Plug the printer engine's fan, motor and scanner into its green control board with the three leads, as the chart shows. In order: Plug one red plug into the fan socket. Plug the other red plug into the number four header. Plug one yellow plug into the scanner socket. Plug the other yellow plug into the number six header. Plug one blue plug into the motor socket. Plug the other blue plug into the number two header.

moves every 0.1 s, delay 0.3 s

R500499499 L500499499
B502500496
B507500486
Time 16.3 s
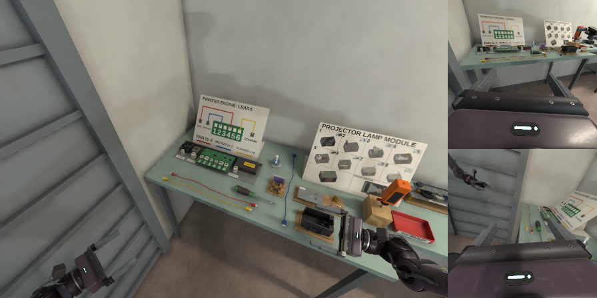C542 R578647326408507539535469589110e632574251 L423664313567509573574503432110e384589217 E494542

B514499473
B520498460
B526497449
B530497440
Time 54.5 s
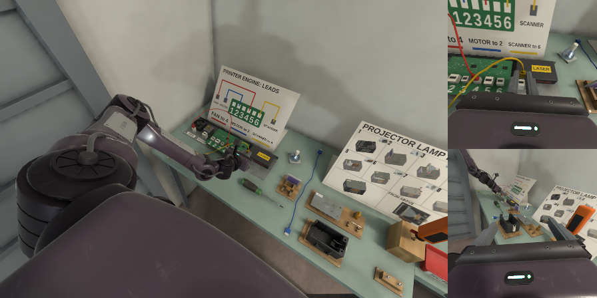C552 R625644247463507593588469537110e609571157 L531669380550550571582501442014e442578337 E540552

L499505500
L499509499
L499511499499500500500
L498510500
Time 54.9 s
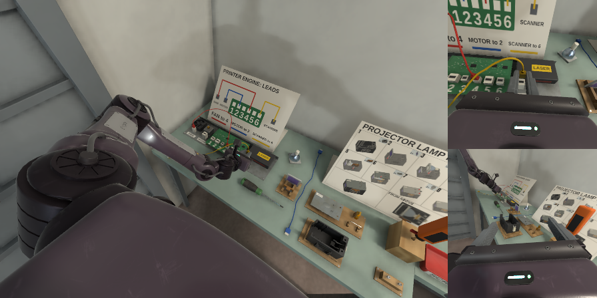C552 R625644247463507593588469537110e609571157 L531670380550551570582500442014e443578337 E540552

L498508500
L499507499
L499508499
L499511499
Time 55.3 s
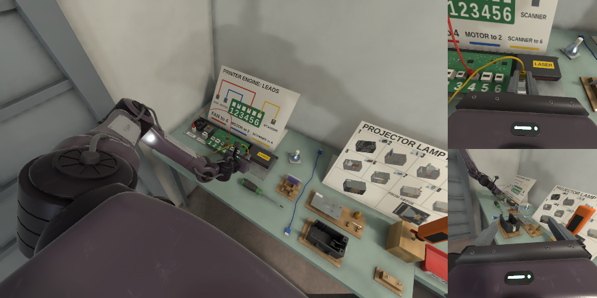C552 R625644247463507593588469537110e609571157 L531675380550551570582500442014e444581336 E540552

L499512499
L499513500
L498511500
hold
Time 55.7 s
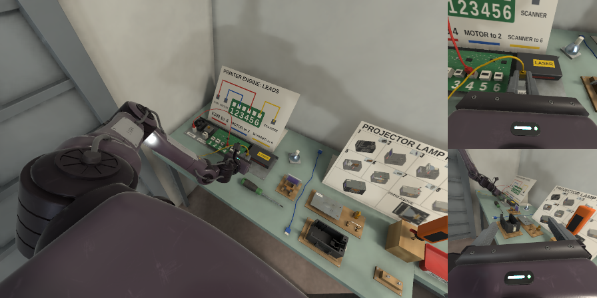C552 R625644248463507593588469537110e609571158 L531677381550550571582500443014e446583337 E540552

hold
hold
L498506500
L498501499498501502510
L499500499498500502507
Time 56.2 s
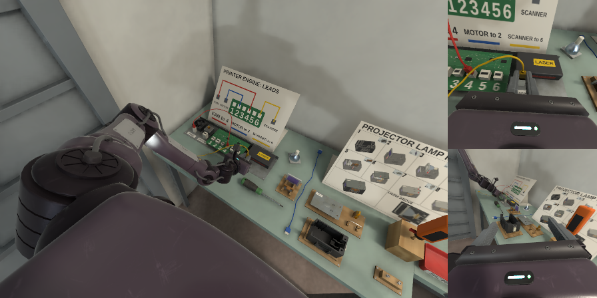C552 R625644248463507593588469537110e609571158 L531677381550549571582499443014e447583337 E540552

L499500499499500501500
hold
hold
hold
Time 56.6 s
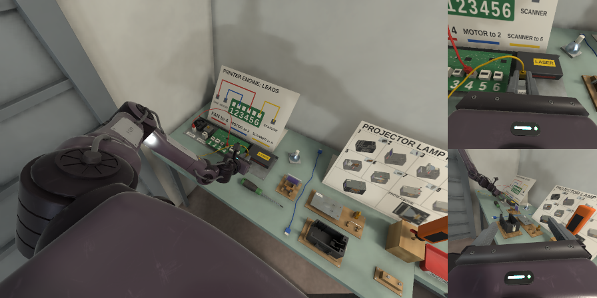C552 R625644248463507593588469537110e609571157 L531676380549551570582500443014e445582336 E540552

hold
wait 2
L497497497
L494494494500500500503
L488490489499501502500
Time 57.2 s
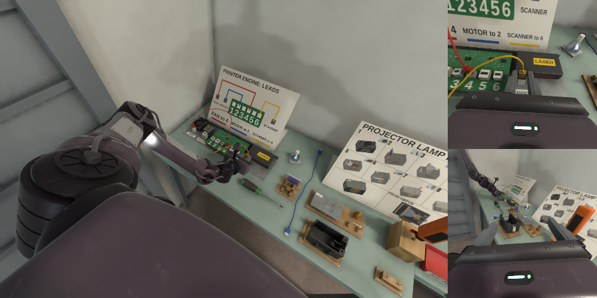C552 R625644247463507593588469537110e609571157 L531677380550551570582500442021e445582336 E540552

L483485486498502504500
L478481486496504507500
L474480488495505510500
L472483493494507513500
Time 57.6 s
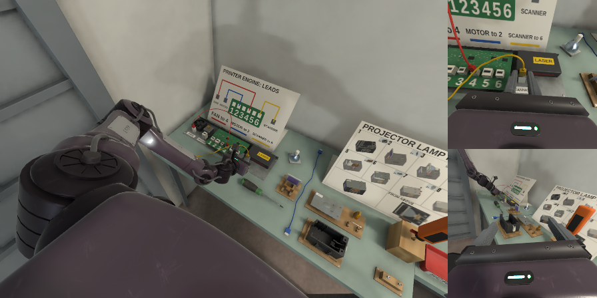C552 R625644247463507593588469537110e609571157 L527673376549553569581501442021e439578336 E540552

L470488497493508514500
L470494501493508515500
L469499504492507515500
L469501505492507515500
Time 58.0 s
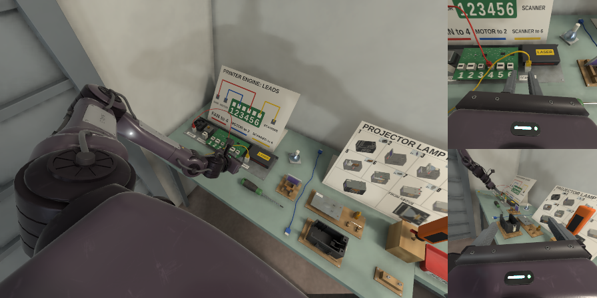C552 R625644248463507593588469537110e609571157 L517666372545566560575509434024e426565334 E540552

L468502505493508515500
L468502505493508515500
L468501505492507515500
L469500505492507515500
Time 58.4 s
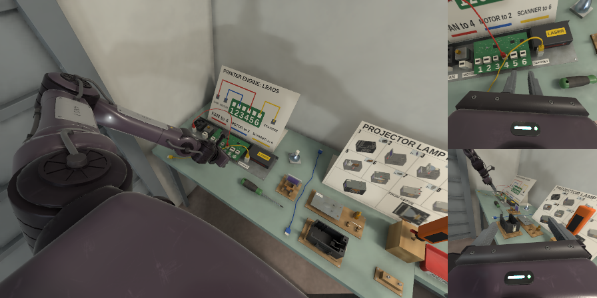C552 R625644248463507593588469537110e609571157 L503665373535581547564517425024e419559331 E540552

L469501506493507515500
L468501505493508515500
L468500505493508515500e508497506
L468500505493507515500e511497508
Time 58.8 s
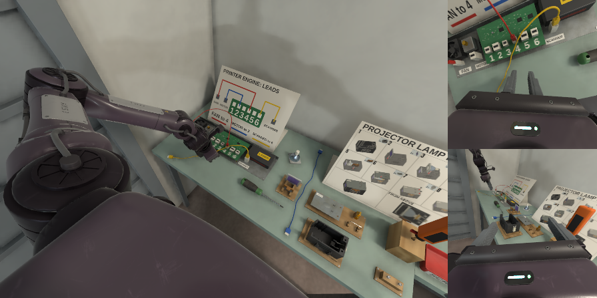C552 R625644248463507593588469537110e609571157 L490666376520592534550520416024e419556330 E540552

L468500505493507515500
L468500505493507516500
L469499505493508515500
L468498505493508515500
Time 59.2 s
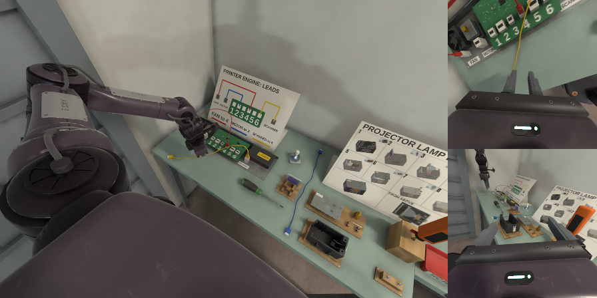C552 R625644248463507593588469537110e609571157 L476666378502597523536520409024e421555332 E540552

L467498505493507515500
L468499506493507515500
L468499506493507515500
L469499505493508515500
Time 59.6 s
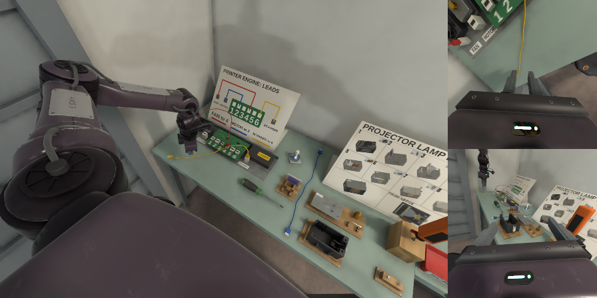C552 R625644247463507593588469537110e609571157 L462666380482597513520516403024e426556335 E540552

L471499505493508515500
L475502504494507515500
L481505503495506513500
L489506501496505509500
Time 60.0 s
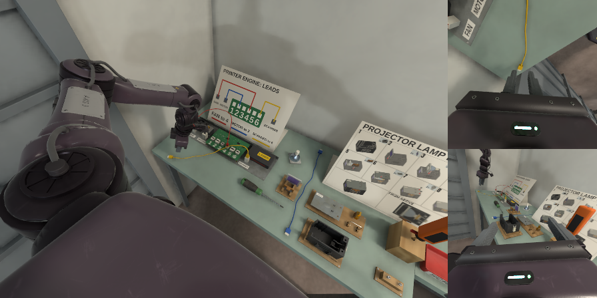C552 R625644247463507593588469537110e609571157 L448666383461592505506508400024e434557339 E540552

L495505500497503506500
hold
hold
L499500498
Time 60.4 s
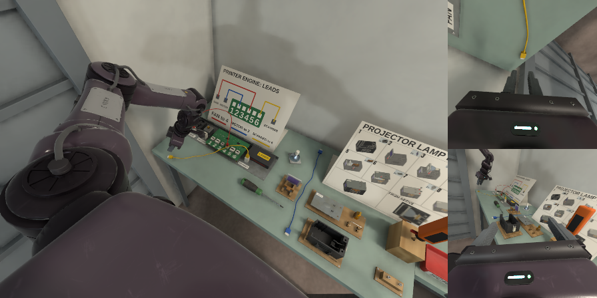C552 R625644247463507593588469537110e609571156 L441668384447585502497500400024e442561342 E540552

hold
hold
hold
L498506500500502500500
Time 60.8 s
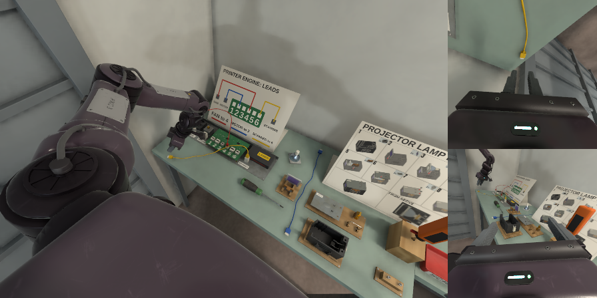C552 R625644247463507593588469537110e609571157 L441668384446584502496500400024e442561342 E540552

L496513500500503500500
L494523500500505500500
L494530500501507500500
L494529500501507500500
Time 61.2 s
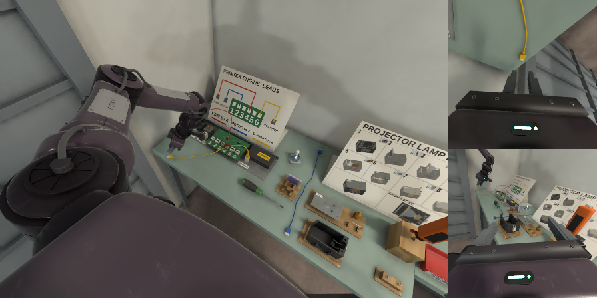C552 R625644247463507593588469537110e609571157 L440671384445584503494499400024e443563342 E540552

L496523500500505500500
L498515500
L499508499
L500503499501500499500
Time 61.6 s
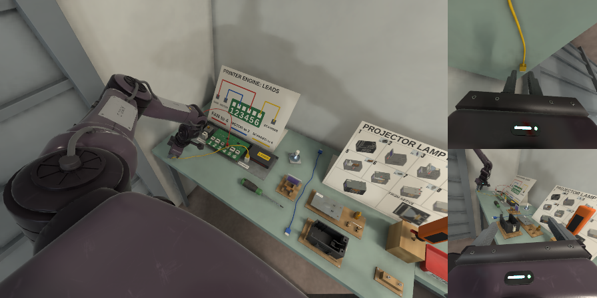C552 R625644247463507593588469537110e609571157 L438683384446584508485500401024e446569341 E540552

hold
hold
L499499500500500500476
hold
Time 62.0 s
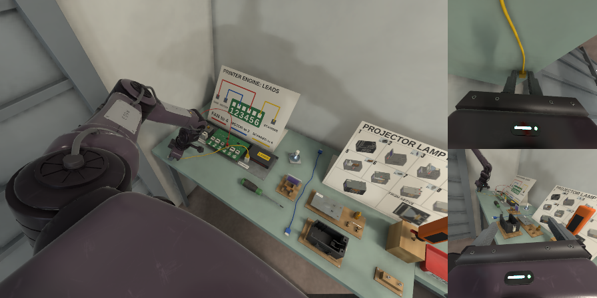C552 R625644247463507593588469537110e609571157 L438686384446584509485500401024e447570341 E540552

hold
hold
hold
hold
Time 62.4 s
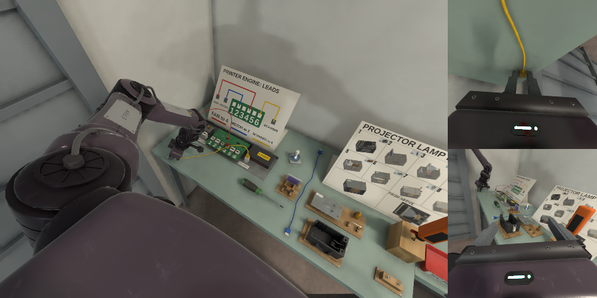C552 R625644247463507593588469537110e609571157 L438686384446584508485500401014e447570341 E540552

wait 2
L500495499501499498500
L500490499502498496500e490488501
L502483499503496492500
L506479499504494488500
L512480499505492486500
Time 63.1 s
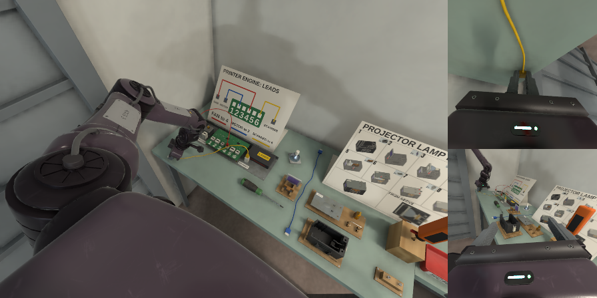C552 R625644247463507593588469537110e609571156 L438684384448585509486502401014e444568341 E540552

L519485498506491486500
L527491498506491485500
L531495498506492484500
L533496498507492484500
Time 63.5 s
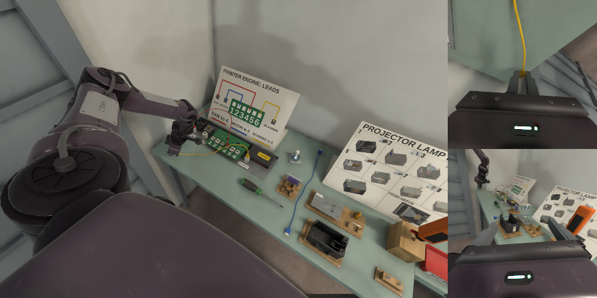C552 R625644247463507593588469537110e609571157 L443677384462592511497510401014e432560338 E540552

L533496497507491484500
L532495497506491484500
L532495498506492484500
L533496498507492484500
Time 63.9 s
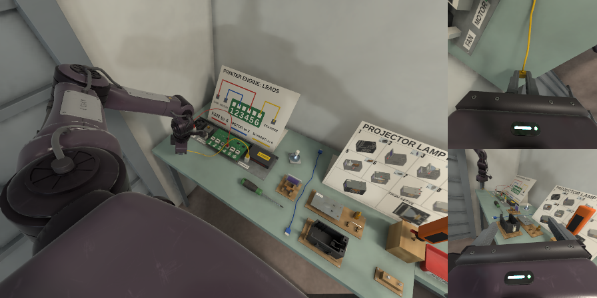C552 R625644247463507593588469537110e609571157 L456674384483597517513519403014e425558334 E540552

L532496498507491484500
L532495498506491484500
L531494498506492485500
L532494498507492485500
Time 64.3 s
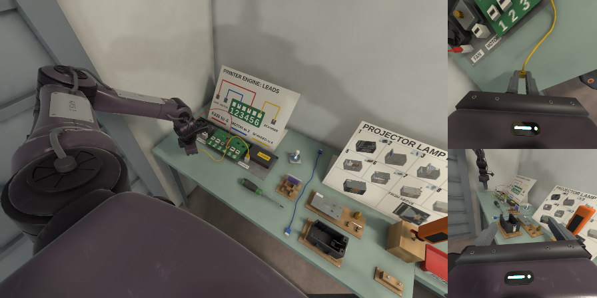C552 R625644247463507593588469537110e609571157 L471673383503597526531524408014e421557332 E540552

L532494499507492484500
L532494499506492484500
L531493499506491484500
L531493498507491484500
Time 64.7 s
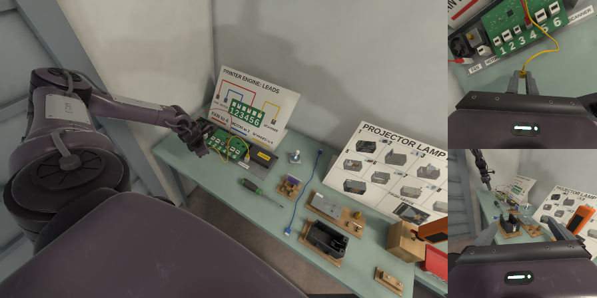C552 R625644247463507593588469537110e609571157 L485670383520591537548523415014e419558331 E540552

L531493498507492484500
L531494498507492484500e513509507
L530494499507491484500e514511507
L529494501507491485500e517515507
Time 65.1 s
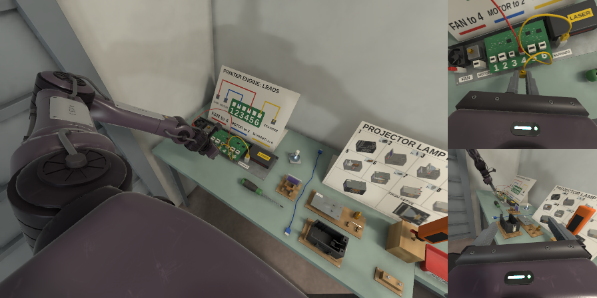C552 R625644248463507593588469537110e609571157 L500668383535580549564518425014e421561331 E540552

L526498503506492486500
L521504507506493487500
L516508510505494488500
L510508509504496491500
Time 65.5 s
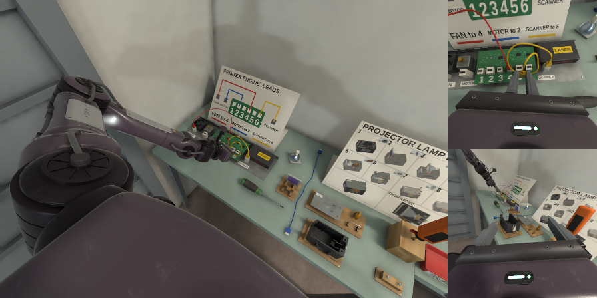C552 R625644248463507593588469537110e609571157 L513666383545565561576509435014e428567334 E540552

L505506506502497495500
L501503502501499498500
L500500500
hold
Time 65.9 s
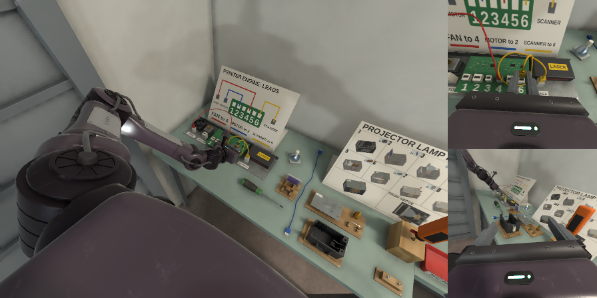C552 R625644247463507593588469537110e609571157 L519669387549554569581501442014e434574335 E540552

hold
hold
hold
L499502500
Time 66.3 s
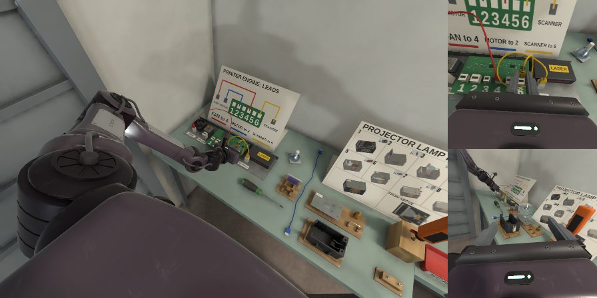C552 R625644247463507593588469537110e609571157 L519670388549553569582500442014e435574335 E540552

L499505500
L499508500499499500500
L499510500
L499510500
L499509499
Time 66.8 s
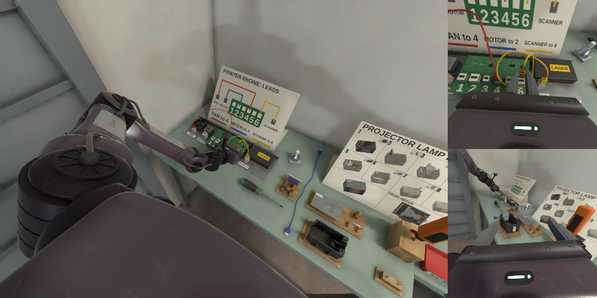C552 R625644247463507593588469537110e609571157 L520672388548553569582500443014e436575335 E540552

L499507500
L499508500
L499510500
L499513501
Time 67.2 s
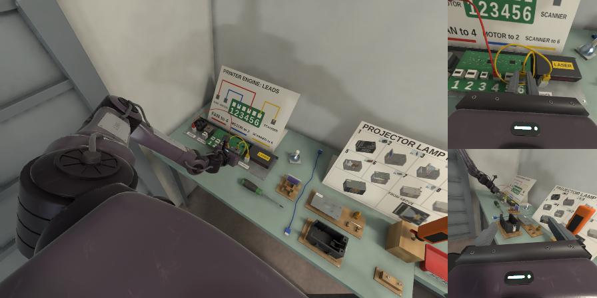C552 R625644248463507593588469537110e609571157 L520675388548553570582500443014e438578336 E540552

L499513501
L499510500
hold
hold
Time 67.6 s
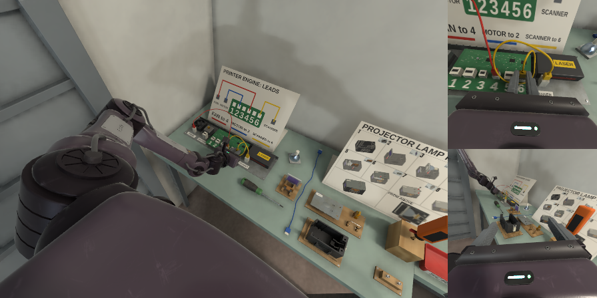C552 R625644248463507593588469537110e609571158 L520677389549552570582500443014e440580336 E540552

L499505500
L499501500498501502510
L499500500498501501507
hold
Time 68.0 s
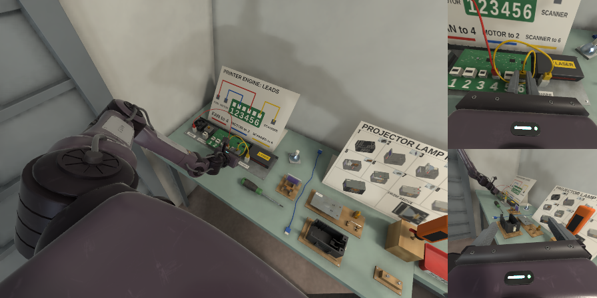C552 R625644248463507593588469537110e609571158 L520677389549552570582500443014e439580336 E540552

L499499500500500500500
hold
hold
L499499499
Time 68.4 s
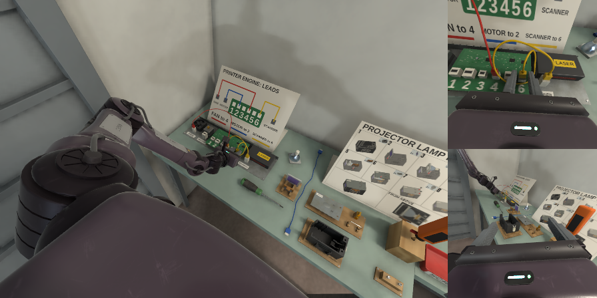C552 R625644247463507593588469537110e609571157 L520677388549553569582500443021e438579335 E540552

hold
hold
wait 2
L497497497
L494494493500500500506
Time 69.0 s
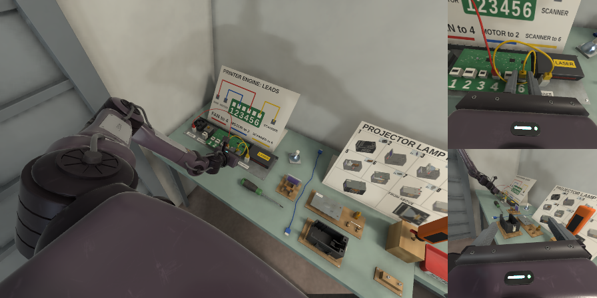C552 R625644247463507593588469537110e609571157 L519677388548554569582500443021e438579335 E540552

L492488485498500501500
L492482478496500503500
L496478472493500505500
L503478466489499507500
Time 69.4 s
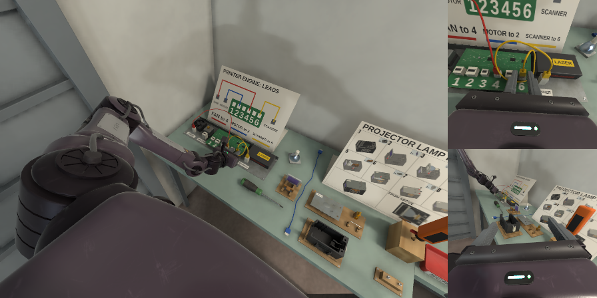C552 R625644247463507593588469537110e609571157 L518674384548555568582500443026e435576335 E540552

L511483463486499509500
L519489463485500510500
L523495463484500511500e522499511
L525499463484499511500
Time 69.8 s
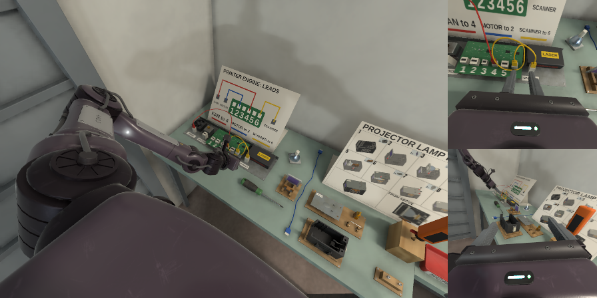C552 R625644248463507593588469537110e609571157 L519665371541569559583499444027e428568334 E540552

L526499463485499511500
L525499462484499511500
L525498462484499511500
L524499462484499511500e556510506
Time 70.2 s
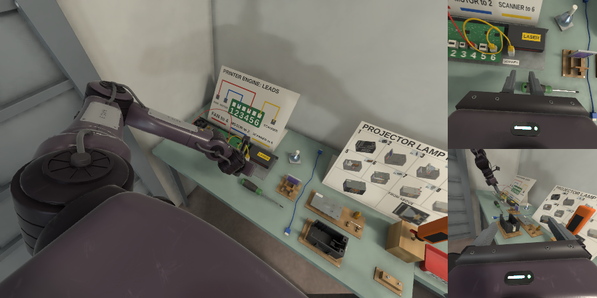C552 R625644248463507593588469537110e609571157 L530664354529586541583499444027e440570339 E540552

L525502461484499511500
L526503462484499511500
L525505460484499511500e558505493
L525506460485499511500e559495492
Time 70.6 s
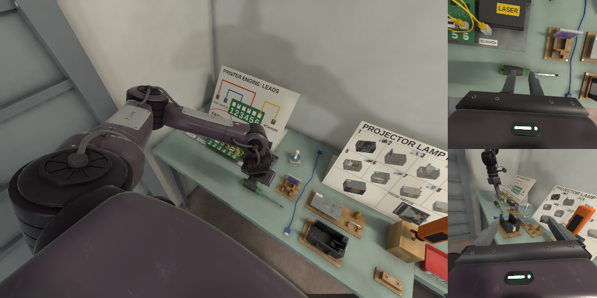C552 R625644247463507593588469537110e609571157 L541664338515597520584498445027e461575342 E540552

L525507461485499511500e560488489
L524506462485500511500e559488483
L524505463484500510500e558489477
L523506464485499510500e555489471
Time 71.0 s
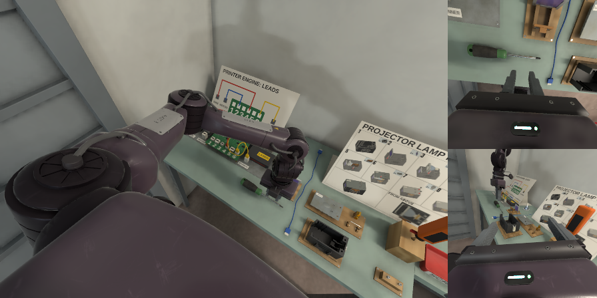C552 R624644247463507593588469537110e608571157 L553667321498600497584500447027e486574338 E540552

L519508469486499509500e551494466
L514510475487499508500e543500463
L507509485490500506500e531503467
L502506493494500503500
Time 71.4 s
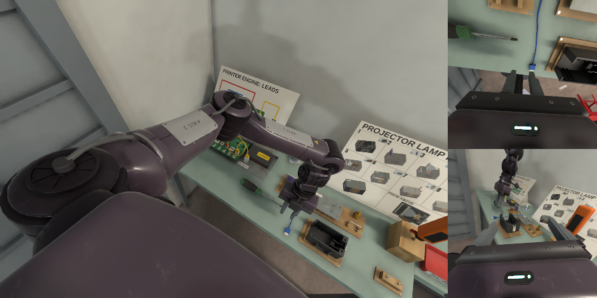C552 R624644248463507593588469537110e608571157 L563671306483595474585501447027e509570327 E540552

hold
L498501499499500500500
L498500500
hold
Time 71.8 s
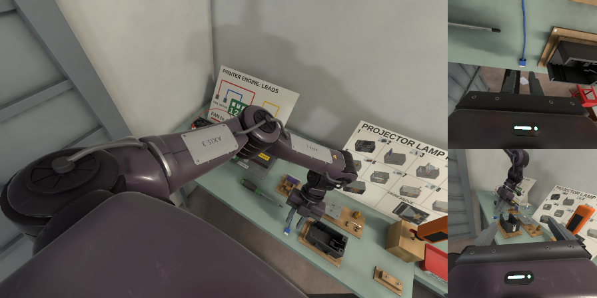C552 R624644248463507593588469537110e608570157 L566674302478591464585500447027e517571319 E540552

hold
hold
L497499500
hold
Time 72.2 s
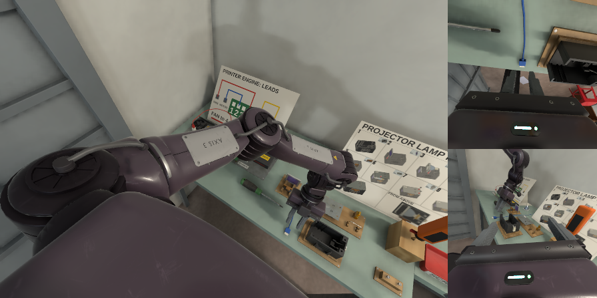C552 R624644248463507593588469537110e608571157 L566674302478591464585500447027e518571318 E540552

L497498499
hold
hold
hold
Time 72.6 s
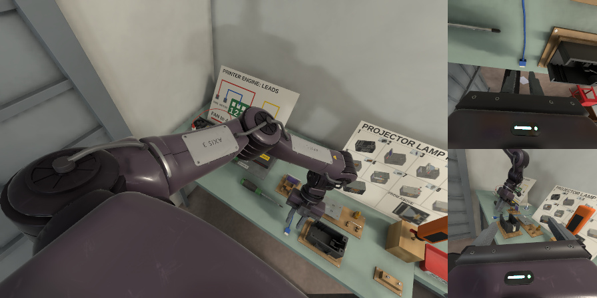C552 R624644248463507593588469537110e608571157 L566674302478591464585500447027e518571318 E540552

L497504499
L496510498
L496517496
L496521496
L496520496
